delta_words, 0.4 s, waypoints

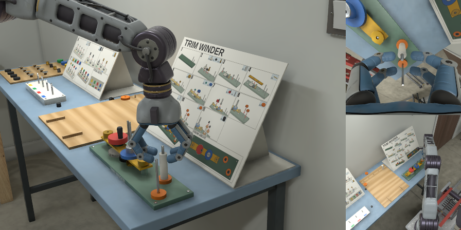R -42 439 895, 1 100 -2, 99 -2 -17, 28, tips 19 -22 130, 18 22 131, -18 21 130, -18 -22 131. Base. Camera 1335, -2 35 94, 100 4 0

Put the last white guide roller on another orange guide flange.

R left 5 up 48 away 62 tipnear 3 ccw 5 tipleft 2t500500500i500501500m500500500r500500499 B500500500
